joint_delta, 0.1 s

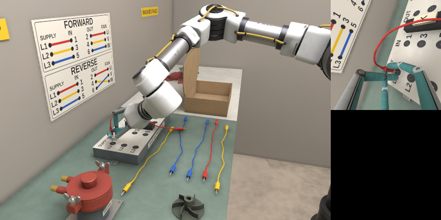R joints 107 15 -115 94 -134 82 108, 722 -66 95, 75 -30 -59, -56 16 -81, 20, tips 0 27 181, 11 3 199, -10 3 199. Torso joints 289. Base. Camera 313 638 514, 27 -88 -40, -96 -29 0

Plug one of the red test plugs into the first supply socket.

R494499496508486504518485t500500501i488497496m512498496 B500500500
